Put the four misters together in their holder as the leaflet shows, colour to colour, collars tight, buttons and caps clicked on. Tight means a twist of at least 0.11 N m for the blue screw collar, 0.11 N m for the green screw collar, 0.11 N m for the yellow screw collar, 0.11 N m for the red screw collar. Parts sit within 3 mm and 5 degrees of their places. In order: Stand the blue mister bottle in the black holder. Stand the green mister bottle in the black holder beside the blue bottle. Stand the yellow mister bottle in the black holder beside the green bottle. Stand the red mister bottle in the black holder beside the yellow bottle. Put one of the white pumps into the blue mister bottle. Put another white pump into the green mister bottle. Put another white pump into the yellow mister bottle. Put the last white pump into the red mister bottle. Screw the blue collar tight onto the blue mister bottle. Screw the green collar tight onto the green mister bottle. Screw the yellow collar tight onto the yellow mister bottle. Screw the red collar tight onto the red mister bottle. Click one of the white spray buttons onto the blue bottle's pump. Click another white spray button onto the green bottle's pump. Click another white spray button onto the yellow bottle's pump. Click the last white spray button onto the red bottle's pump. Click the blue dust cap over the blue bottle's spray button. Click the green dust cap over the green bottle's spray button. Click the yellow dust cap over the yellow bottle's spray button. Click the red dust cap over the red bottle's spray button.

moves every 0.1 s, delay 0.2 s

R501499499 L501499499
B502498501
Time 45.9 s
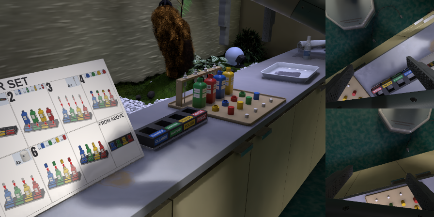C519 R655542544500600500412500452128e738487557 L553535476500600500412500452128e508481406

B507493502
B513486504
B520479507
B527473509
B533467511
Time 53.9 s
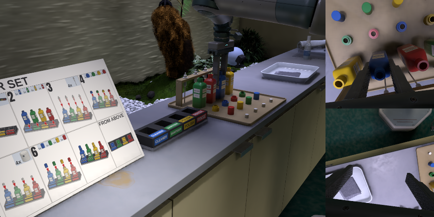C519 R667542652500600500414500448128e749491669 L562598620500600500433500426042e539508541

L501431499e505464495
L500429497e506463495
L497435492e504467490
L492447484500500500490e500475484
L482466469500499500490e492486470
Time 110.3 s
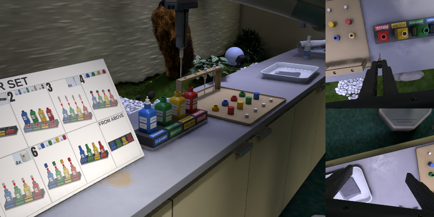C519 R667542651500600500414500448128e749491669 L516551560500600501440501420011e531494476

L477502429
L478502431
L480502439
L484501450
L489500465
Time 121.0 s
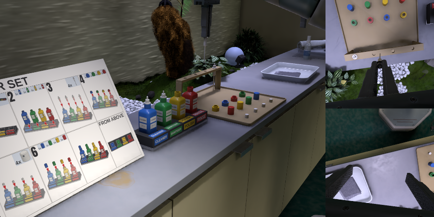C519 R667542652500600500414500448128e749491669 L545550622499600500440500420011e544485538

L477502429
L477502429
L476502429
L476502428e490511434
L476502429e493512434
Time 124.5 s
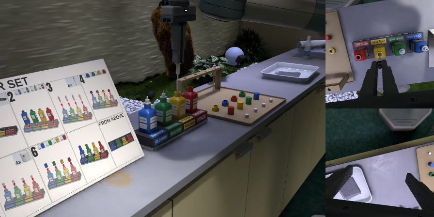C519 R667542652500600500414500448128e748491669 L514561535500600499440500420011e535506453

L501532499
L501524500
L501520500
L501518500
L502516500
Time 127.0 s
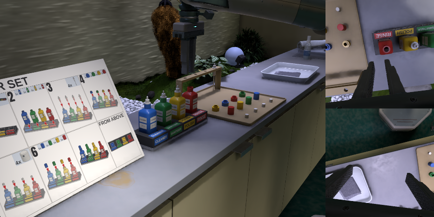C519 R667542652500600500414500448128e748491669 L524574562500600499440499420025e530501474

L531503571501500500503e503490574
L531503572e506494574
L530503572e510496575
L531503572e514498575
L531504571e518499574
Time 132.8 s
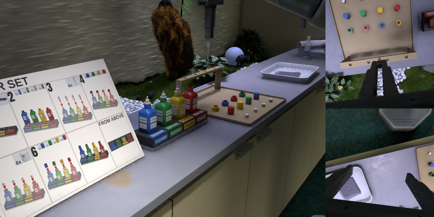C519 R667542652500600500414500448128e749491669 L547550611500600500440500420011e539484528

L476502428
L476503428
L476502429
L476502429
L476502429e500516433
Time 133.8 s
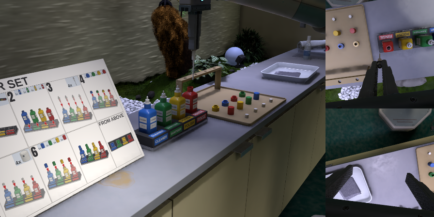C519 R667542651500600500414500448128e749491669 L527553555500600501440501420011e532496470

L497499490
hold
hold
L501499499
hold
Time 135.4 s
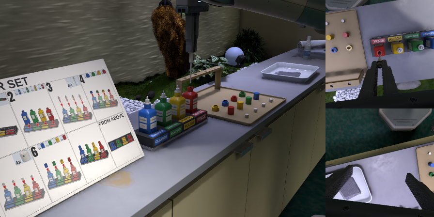C519 R667542652500600500414500448128e748491669 L525553550500600500440500420011e533498466

L500542500e498512497
L501548499
L501548500
L501541500
L501533500
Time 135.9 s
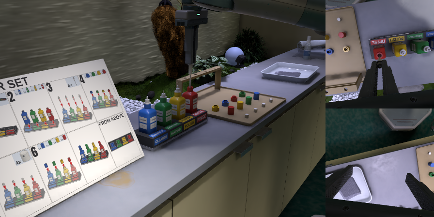C519 R667542652500600500414500448128e748491669 L525567550500600499440500420011e532503465

L501525500
L501520499
L501518499
L502515499501500500500
L501510499
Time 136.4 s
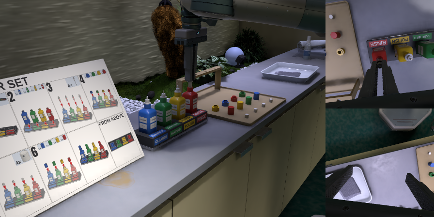C519 R667542652500600500414500448128e748491669 L525579550500600500440500420011e531506465

hold
L501502499
hold
L501500500
hold
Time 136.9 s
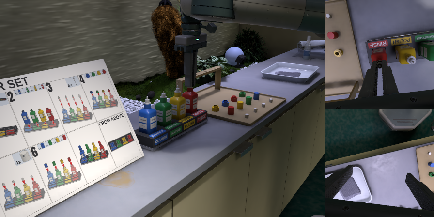C519 R667542651500600500414500448128e748491669 L525583550500600500440500420011e531508465

L501500500500500500514
hold
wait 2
L501497500
L501487500
L502477500500499500503
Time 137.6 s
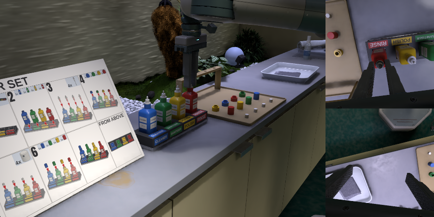C519 R667542652500600500414500448128e748491669 L525583550500600500440500420025e531508465

L505470503500495500500e500488506
L509472508500489500511e500484510
L517482517500474500500
L525495526499459500507
L531506533499447500500
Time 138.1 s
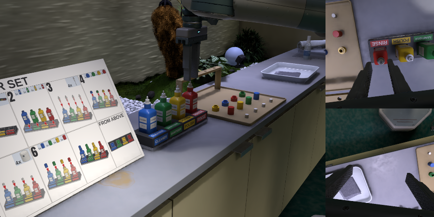C519 R667542651500600500414500448128e748491669 L526576551500600501443501418037e532505466

L535515536500441500500
L534520535500438500500e494494542
L531522532501436500500e496494541
L530525530501435499500
L529527531501434500500
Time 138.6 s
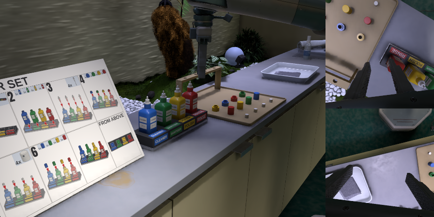C519 R667542652500600500414500448128e748491669 L538579564499600500515500401044e529500482

L530529532501434500500
L531531532500434500500e499504548
L532531532501434500500e501505549
L532531533501434500500e502506548
L532531533501433500500e504509550
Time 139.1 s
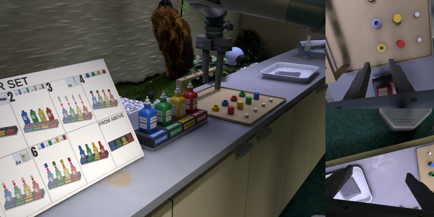C519 R667542652500600500414500448128e748491669 L549590577499600499586500449044e529501499

L532531533501433500500e506513552
L529529530501438500500e506512545
L525523525501449500500e506510537
L517516517501464500500
L510508509501479500500
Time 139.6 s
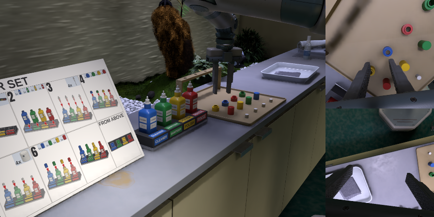C519 R667542652500600500414500448128e748491669 L562603590500600499594501534044e531505518

hold
hold
hold
hold
hold
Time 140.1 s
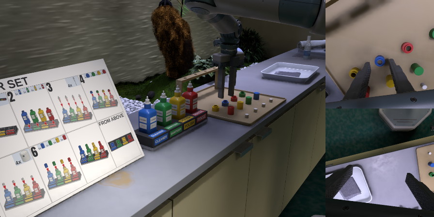C519 R667542652500600500414500448128e748491669 L565606593500600500582500557044e532506521

hold
hold
L500499499
L499499499
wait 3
L501507500
L501514500500500500495
L501520499
L501520499
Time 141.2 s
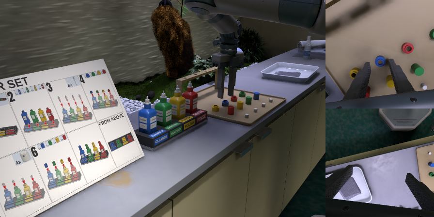C519 R667542652500600500414500448128e748491669 L564606593500600500583500556044e532506521

L501517499
L500512499
hold
hold
hold
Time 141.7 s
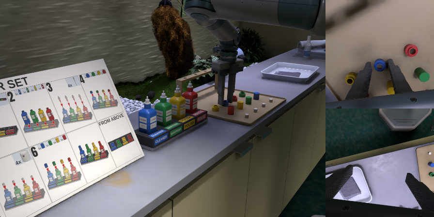C519 R667542652500600500414500448128e748491669 L565613593500600500583500556039e531511523

L500500499500500500461
hold
hold
hold
L501497500
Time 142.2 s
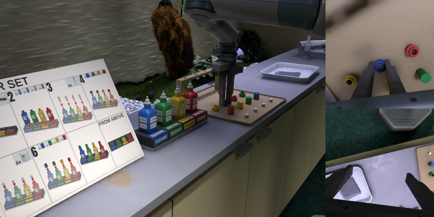C519 R667542652500600500414500448128e748491669 L565614593500600500583500556026e531511523

L501487500
L500475498500499500500
L494461491500493500500e498478483
L486453482500484500500e497473472
L476452470500472500500e495474457
L467455459500462500500e494478443
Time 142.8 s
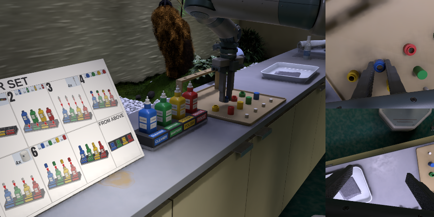C519 R667542652500600500414500448128e748491669 L564609593500600500582500558026e531508521

L462458452500456499500e495483435
L459459449500453499500
L459460448499452499500
L458461447499451500500
L457463446499452500500
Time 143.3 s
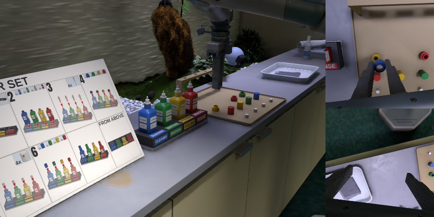C519 R667542652500600500414500448128e749491669 L550589576500600501539499592026e529498493

L456465445499452500500e508500439
L455471444499451500500e510503442
L454476443499450500500
L453481442499449500500
L452483440499449500500
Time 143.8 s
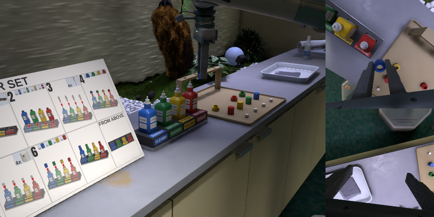C519 R667542652500600500414500448128e749491669 L534577557500600501481499598026e531498472

L451485440499450500500
L451486440498451500500
L451486440498451500500
L452486440498450500500
L452486440499450501500
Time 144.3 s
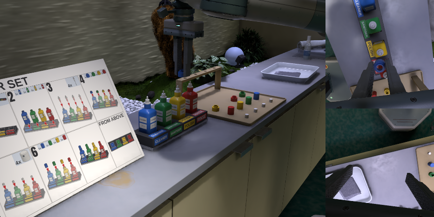C519 R667542651500600500414500448128e748491669 L515570535501600501423500564026e536506451

L452486441499451501500
L457487446499456501500
L463489454499463501500
L474492468499475500500
L484494481499485501500
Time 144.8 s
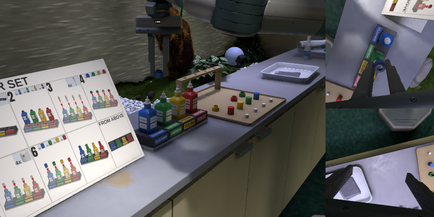C519 R667542651500600500414500448128e748491669 L495565510501600501400501497026e542513439

L492496491
hold
L500498498
hold
hold
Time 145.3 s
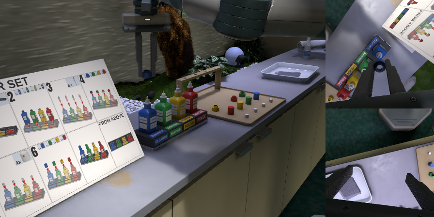C519 R667542651500600500414500448128e748491669 L489563504500600500402500480026e542513439

hold
hold
hold
L502498501
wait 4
L502508499500497500500
L503518499500494500500
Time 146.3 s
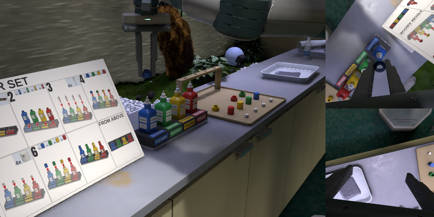C519 R667542651500600500414500448128e748491669 L489563504500600500402500480026e542513438

L503530499500493500500
L503536499500494500500
L502536499
L502532499
L501523500
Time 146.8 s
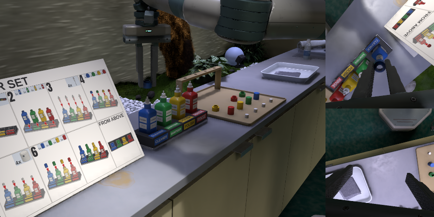C519 R667542651500600500414500448128e748491669 L490572504500600500404500473026e542515437

L501515500
L501509500
L502507499
L502507500
L501507500
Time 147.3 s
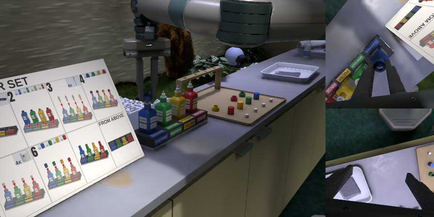C519 R667542651500600500414500448128e748491669 L490581503500600500404500472026e543517437

L501505500
hold
hold
hold
hold
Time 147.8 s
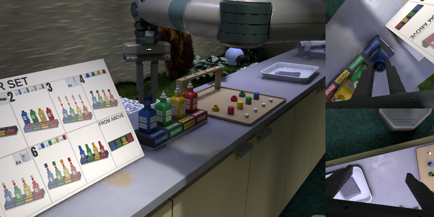C519 R667542651500600500414500448128e748491669 L490584503500600500404500472026e543518436

L501500500
L501501500500504500500
L501501500500522500500
L501501500500544501500
L501501500500562501500
L501501500500571501500
L501501500500574500500
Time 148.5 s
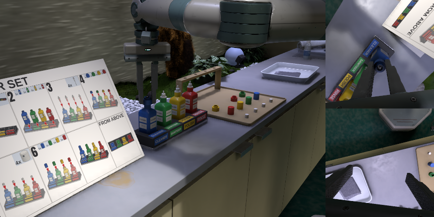C519 R667542651500600500414500448128e748491669 L490584503500600500400500490026e543518437

L501501500500575500500
L501501499500575501500
Re499501500 L501501499501575501500e500497500
L501501499501575501500
L500501500501577501500
